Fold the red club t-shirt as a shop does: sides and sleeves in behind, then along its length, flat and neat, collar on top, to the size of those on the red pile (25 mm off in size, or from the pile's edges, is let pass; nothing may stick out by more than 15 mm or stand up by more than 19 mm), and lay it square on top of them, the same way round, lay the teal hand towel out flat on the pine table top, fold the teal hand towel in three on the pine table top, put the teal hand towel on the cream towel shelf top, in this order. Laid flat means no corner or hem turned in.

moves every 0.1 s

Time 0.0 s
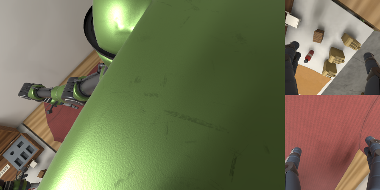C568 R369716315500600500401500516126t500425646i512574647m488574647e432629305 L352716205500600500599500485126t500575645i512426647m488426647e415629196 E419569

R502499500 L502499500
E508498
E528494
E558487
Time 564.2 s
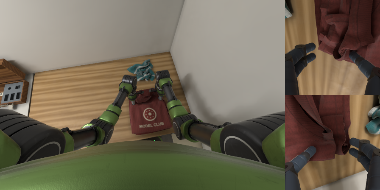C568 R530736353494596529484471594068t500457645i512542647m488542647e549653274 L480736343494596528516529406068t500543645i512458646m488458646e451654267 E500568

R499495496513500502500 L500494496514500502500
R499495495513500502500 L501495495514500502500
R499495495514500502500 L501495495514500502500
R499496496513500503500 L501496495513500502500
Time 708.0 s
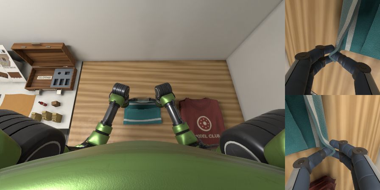C568 R528720332500588547500453588000t500493644i512503646m488502646e559656241 L471720332499588547500547412000t500505644i512495645m488497646e441656240 E500568

R501499462511500500500 L500498462511500500500
R500504463510500500500 L500503463510500499500
R500509463510500500500 L500509463510500499500
R500512464509500500500 L500513463509500500500
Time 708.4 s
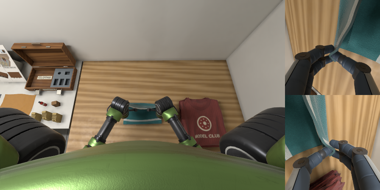C568 R528720319500581558499442581000t500493644i512503646m488502646e568652227 L471720319500581558501558419000t500505644i512495645m488497646e432652225 E500568

R501516464509500500500 L500516464509500500500
R500518466508499501500 L500517466508500500500
R500521468508499501500 L500520468508500499500
R500522470507500501500 L500522471507500500500
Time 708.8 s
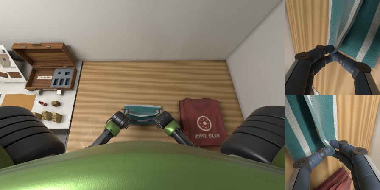C568 R528726308500575566499434575000t500493644i512502646m488502646e580648221 L471726307499575566501566425000t500505644i512495645m488497646e420647219 E500568

R501520476506500500500 L499521476506501500500
R500516483504500500500 L500516483
R500510491 L500510490502500499500
hold
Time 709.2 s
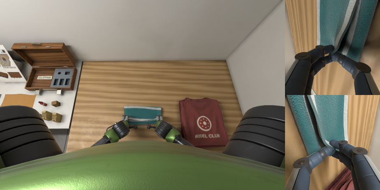C568 R528732301500571571500429571000t500493644i512502646m488502646e588646223 L471732300499571571500571429000t500505644i512495645m488497646e412646221 E500568

hold
R500500499
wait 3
R500500501 L500500501
hold
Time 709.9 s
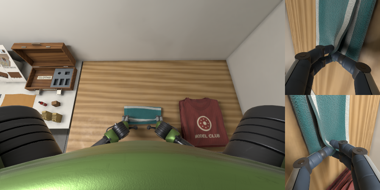C568 R528732300500571571500429571000t500493644i512502646m488502646e588646223 L471732300500571571501571429000t500505644i512495645m488497646e412645221 E500568

R500500501
hold
hold
R501501499 L500501497
R501503499 L500503494
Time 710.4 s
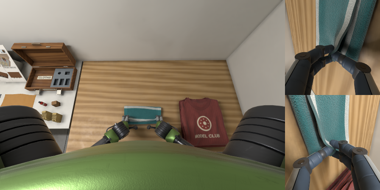C568 R528733301500571571500429571000t500493644i512502646m488502646e588646223 L471733300500571571501571429000t500505644i512495645m488497646e412645221 E500568

R501503498 L500504492
R500503498 L500504492
R500502498 L499503493
R500502498 L499502493
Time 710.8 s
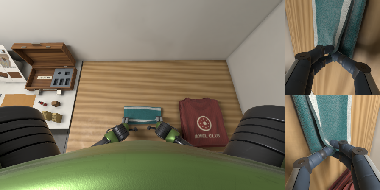C568 R528734300500571571500429571000t500493644i512502646m488502646e589646223 L471734297500571571501571429000t500505644i512495645m488497646e409645223 E500568

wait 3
L500500500
hold
Rt500525485i500480489m500481489 Li500517491m500520489
R500498501t500515491i500490494m500491494 L500498501t500486491i500508495m500510493
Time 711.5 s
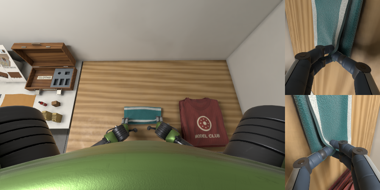C568 R528734300500571571500429571000t500493644i512502646m488502646e589646223 L471734296500571571501571429000t500505644i512495645m488497646e408645223 E500568

R500497502t500495499i500510500m500510500 L500497502t500507499i500491500m500490499
R500496502t500480501i500519501m500523501 L500496502t500521502i500479502m500481501
R500496502t500477502i500519501m500523501 L500496501t500525503i500477502m500480502
R500496501t500482502i500521501m500519501 L500496501t500520502m500480501
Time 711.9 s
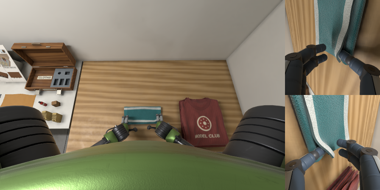C568 R528733301500571571500429571029t500475645i512519646m488522646e588646223 L471733297500571571501571429029t500524645i512476646m488480646e408645222 E500568

R500497500499500500500t500493501i500512501m500509501 L500496500499500500500t500509501i500493501m500489501
R501497498498500500500t500497500i500506500m500503500 L500496498498500500500t500505500
R501497497497500500500t500498500i500501500 L500496497497500500500m500499500
R500496494497500500500 L500496495497500500500t500501500i500501500
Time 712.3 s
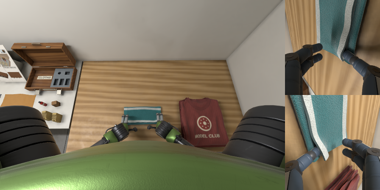C568 R528731300500572569500431572040t500470645i512528646m488528647e588646222 L471731296500572569501569428042t500531645i512472647m488472647e409644222 E500568

R500495492496500500500 L500496493496500500500t500499501
R500495490496500500500t500501500 L501495490496500500500t500498500
R500494489495500500500 L501494488495500500500
R500492487494500500500 L500492487494500500500
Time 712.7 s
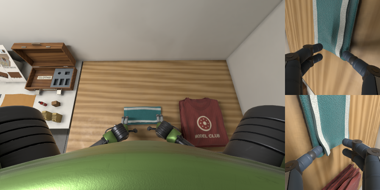C568 R528730296500576565500435576040t500471645i512528646m488528646e590645222 L471730293500576565501565424040t500529645i512472647m488472646e407644222 E500568

R500490487493500500500 L499490487493500500500
R500486487492500500500 L500486487492500500500
R500483489491500500500 L500483489491500500500
R500482492491500500500 L501482492491500500500
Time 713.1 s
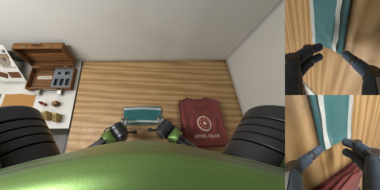C568 R528725292500582557500443582039t500471645i512528646m488528646e591644220 L471725288500582557501557418039t500529645i512472647m488472646e406643220 E500568

R500482495492500500500 L500482495492500500500
R500483498494500500500 L500483498494501500500
R500485499495500500500 L500485499495500500500
R500490500 L500490500
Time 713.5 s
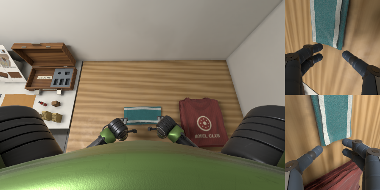C568 R528719291499586551499449586039t500471645i512528646m488528646e588644218 L471719287500586551501551414039t500529645i512472647m488472646e409643217 E500568

hold
hold
hold
hold
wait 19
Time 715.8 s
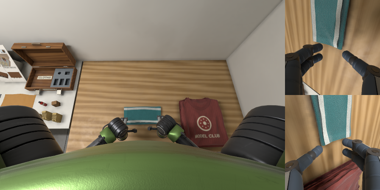C568 R528719291500586550499450586039t500471645i512528646m488528646e588644218 L471719287500586550501550414039t500529645i512472647m488472646e409643217 E500568

R498510501495500500500 L502510504495500500500
R496519502490500500500 L504519507490500500500
R496525504488500500500 L504526510488500500500
R497525504488500500500 L503525510488500500500
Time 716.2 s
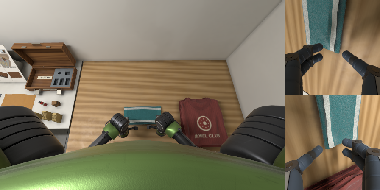C568 R527725291500591541499459591039t500471645i512528646m488528646e582647220 L472725289500591541501541409039t500529645i512472647m488472646e417646218 E500568

R499524505489500500500 L502524510489500500500
R499522506490500500500 L501522509490500500500
R500520507491500500500 L500520507491500500500
R500518506493500500500 L500517506493500500500
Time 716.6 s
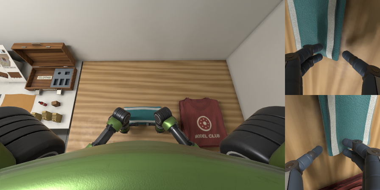C568 R527733293500596530499470596039t500471645i512528646m488528646e574650224 L472733292500596529501529404039t500529645i512472647m488472646e426650222 E500568

R500515504494500500500 L500515504494500500500
R500512502496500500500 L500512502
R500510501497500500500 L500510500497500501500
R500508500 L500508500
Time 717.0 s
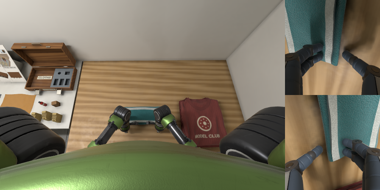C568 R527737294500597525499475597039t500471645i512528646m488528646e570652227 L472737292500597525501525403039t500529645i512472647m488472646e430652225 E500568

hold
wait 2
Rt500498501
Lt500502501
R500502501t500502501i500496500m500496500 Lt500498501i500505499m500504500
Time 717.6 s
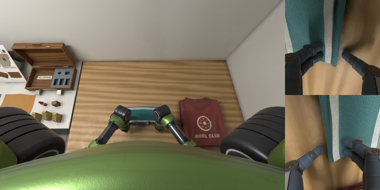C568 R527738294500597524499476597038t500472645i512528646m488528646e569652228 L472738293499597524501524403038t500528645i512472647m488472646e430652226 E500568

R500502502t500503501i500495500m500495500 L500502502501500500500t500497501i500506500
R500502504503500500500t500504500 L500502504503500500500t500496501m500504501
R500502505505500500500t500504500i500495500m500495500 L500502505505500500500t500496500i500505500m500504500
R500502505507500500500t500504500i500495500m500495500 L500501505506500500500t500495500i500506500m500505500
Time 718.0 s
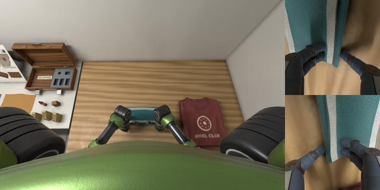C568 R527738295500597526499474597029t500477645i512523646m488523646e569652228 L472738294499597526501526403029t500523645i512478647m488477647e430652226 E500568

R500501505508500500500t500503501i500495500m500495500 L500501504507500500500t500495500i500506500m500505500
R500501504509500500500t500503501i500495500m500496500 L500501504509500500500i500505500m500505500
R500501504511500500500t500503500i500496500m500496500 L500501503511500500500t500496500i500506499m500505500
R500502503513500500500t500504500i500496500m500496500 L499501503514500500500t500496500i500506499m500505500
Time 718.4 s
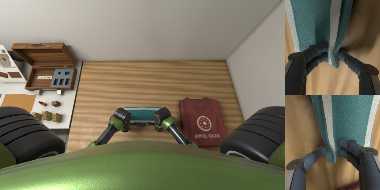C568 R527738296500594535499465594019t500481645i512517646m488518646e572651225 L472738295499594535501535406018t500518645i512483647m488482647e427651224 E500568

R500502503517500500500t500504500i500495500m500496500 L499502502517500500500t500496501i500506500m500505500
R501502502519500500500t500503501i500495500m500495500 L499502503519500500500t500496501i500505500m500505500
R500502503515500500500t500503501i500495500m500495500 L500501502514501500500t500496501i500505500m500506500
Rt500503501i500495500m500495500 L500501503t500496500i500507499m500506499
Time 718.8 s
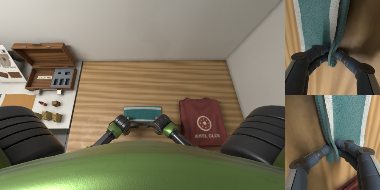C568 R527738297500585553499447585010t500487645i512513647m488514647e580649224 L472738296499585553501553415009t500513646i512487647m488487647e420649222 E500568

Rt500504501i500494500m500494500 Lt500495500i500507499m500507499
Rt500504500i500494499m500493499 L500501502501500499500t500499500i500507499m500507499
Rt500499500i500492499m500492499 Li500508499m500507499
Ri500492499m500496499 Li500503498m500508498
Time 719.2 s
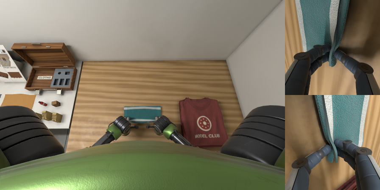C568 R527738298500584554499446584007t500488646i512511648m488513648e580649223 L472738297500584554500554416006t500512646i512490648m488489648e419648222 E500568

Ri500492499 Lt500492497i500508496m500507497
Rt500511496i500490495m500488495 Lt500481491i500516492m500515493
Rt500522489i500482490m500480490 Lt500472484i500524488m500523488
Rt500530483i500476486m500474486 Lt500470482i500526487m500524487
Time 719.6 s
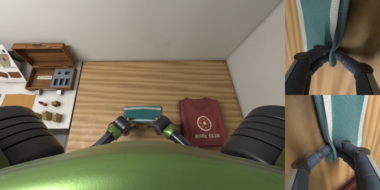C568 R527738298500584555499445584004t500489645i512509648m488511647e580649223 L472738297500584555501555416003t500511645i512491647m488491647e419648221 E500568

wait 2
R501497501501500500500t500527484 L500497501501500500500
R501492501502500500500 L500492501502500500500
R501485503504500500500 L500485503504500500500
R501479504506500500500 L499479503505500501500t500472483
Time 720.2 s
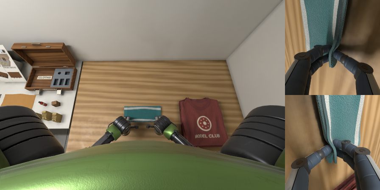C568 R527736298500583556499444583003t500490644i512508647m488510647e581648222 L472736297500583556501556417002t500510645i512491647m488491647e418648221 E500568

R500475505507500500500 L499474505507500500500
R500473505507500500500 L500472505507500500500
R500471506507500500500 L500471506508499500500
R500469507508500500500 L500470507508499500500
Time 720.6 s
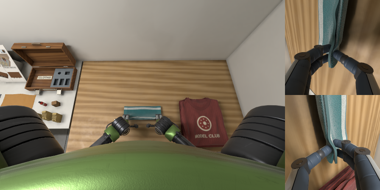C568 R527726300499578563500437578003t500490644i512509647m488511647e585646221 L472726299500578563500563422002t500510645i512491647m488491647e414646219 E500568

R500468507508500500500 L500468508508500500500
R500467507508500500500 L500467507508500500500
R501465506507500500500 L500465506507500500500
R500463505507500499500 L500463505507500500500
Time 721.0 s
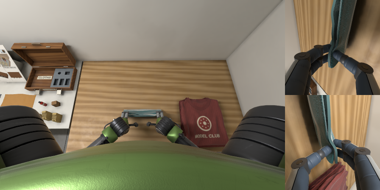C568 R527715303499572570500430572002t500490644i512509648m488511647e589644220 L472715302500571570501570429002t500510644i512491647m488491647e410644218 E500568

R500461505507500499500 L499461505507500500500
R500460505507500500500 L499459504507500500500
R500458504507500500500 L500457505507500500500
R500457504507500500500 L500457504506500500500
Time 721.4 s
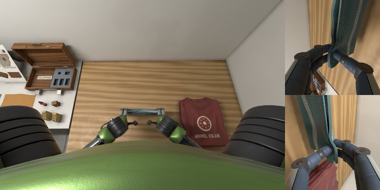C568 R527700305499566575499425566002t500490644i512509648m488511647e593642219 L472700303500566575501575434002t500510644i512491648m488491647e406642218 E500568

R500462503 L500463503505499500500
R501470502504500500500 L499471502504499500500
R501482501 L500482501
hold
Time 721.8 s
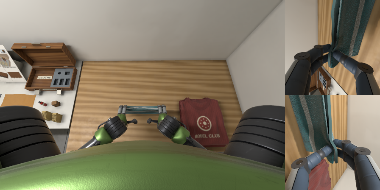C568 R527689305499562579499421562002t500491644i512509648m488511647e595642220 L472689304500562579501579438002t500509644i512491648m488491647e404641218 E500568

hold
hold
hold
hold
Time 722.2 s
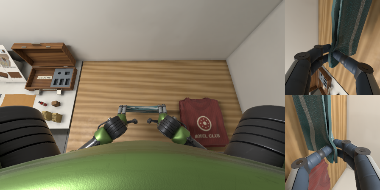C568 R527688306499562579499421562002t500491644i512509648m488511647e595642220 L472688304500562579501579438002t500509644i512491648m488491647e404641219 E500568

hold
hold
hold
hold
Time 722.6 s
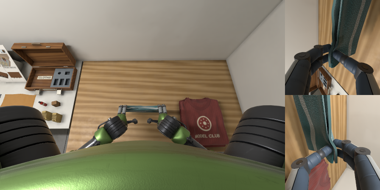C568 R527688306499562579499421562002t500491644i512509648m488511647e595642220 L472688304500562579501579438002t500509644i512491648m488491647e404641219 E500568

hold
hold
hold
hold
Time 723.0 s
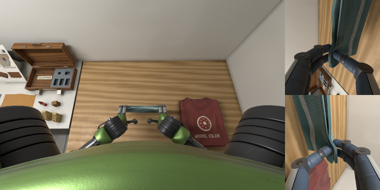C568 R527688306499562579499421562002t500491644i512509648m488511647e595642220 L472688304500562579501579438002t500509644i512491648m488491647e404641219 E500568

hold
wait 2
B496497492
B487493477
B477487460
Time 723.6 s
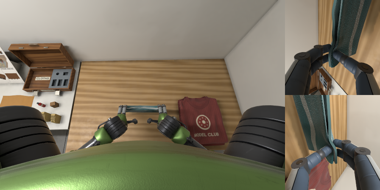C568 R527688305499562579499421562002t500491644i512509648m488511647e596642218 L473689304500562579501579438002t500509644i512491648m488491647e405641217 E500568

B469483446
L503498494 B463480436
R503499496 B459479431
B460478432
